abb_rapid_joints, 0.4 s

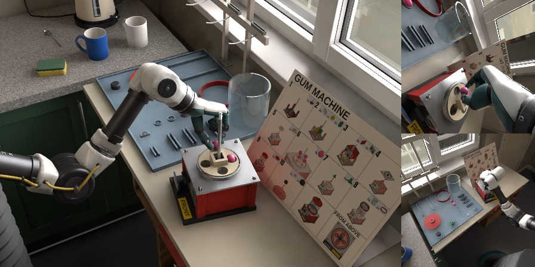R joints 46 15 87 -7 -92 -14, 594 -418 157, -3 -42 -91, 100 -7 0, 9, tips 15 30 124, 16 62 125, 7 45 63, -10 43 56, -22 42 51. Torso joints 362. Base. Camera -37 -1048 969, 51 55 -66, 74 -68 0
MoveAbsJ [46.1,15.4,86.8,-7.1,-92.2,-14.4], vmax, fine, tool0;
g_MoveTo 8.9;
Set_thumb [15.4,29.8,123.9];
Set_index [15.7,62.3,125.2];
Set_middle [6.9,45.0,62.9];
Set_ring [-9.9,43.4,55.7];
Set_little [-21.8,42.1,51.1];
Set_torso [362.0];
Set_base [0.0,0.0,0.0];

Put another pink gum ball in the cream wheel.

MoveAbsJ [44.5,14.9,86.8,-7.9,-91.0,-13.5], vmax, fine, tool0;
g_MoveTo 0.0;
Set_thumb [16.2,39.6,121.4];
Set_index [17.2,51.7,121.8];
Set_middle [6.9,45.0,62.8];
Set_ring [-10.0,43.7,55.4];
Set_little [-21.4,42.1,51.3];
Set_base [0.1,-0.1,0.0];
